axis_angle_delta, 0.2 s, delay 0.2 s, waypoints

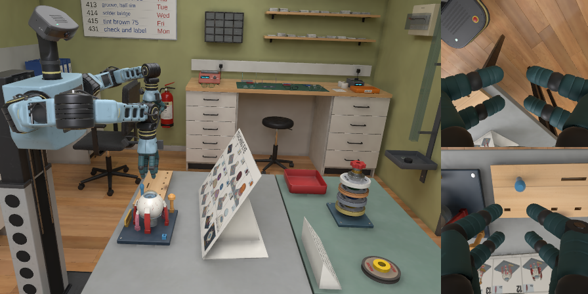R 418 -111 124, 1 -1 -100, -2 100 -1, 25, tips 19 -21 131, 19 21 131, -19 20 131, -19 -20 131. L 335 343 202, 0 0 -100, 64 77 0, 20, tips 19 18 109, 19 -18 109, -19 -18 109, -19 18 109. Base. Camera 684 -1223 638, -1 94 -34, 100 3 3

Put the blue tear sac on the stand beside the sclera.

right position: -1.3 0.9 -0.9; rotation: 0.44 0.88 0.19 0.6; gripper: 2.5; thumb: 0.0 0.0 0.0; index: 0.0 -0.1 0.0; middle: 0.0 0.0 0.0; ring: 0.0 0.0 0.0
left position: -0.1 0.0 0.0; rotation: -0.11 -0.39 -0.91 0.4; gripper: 2.0; thumb: 0.0 -0.1 0.0; index: 0.0 0.0 0.0; middle: 0.0 0.0 0.0; ring: 0.0 -0.1 0.0
base: 0.0 0.0 0.0
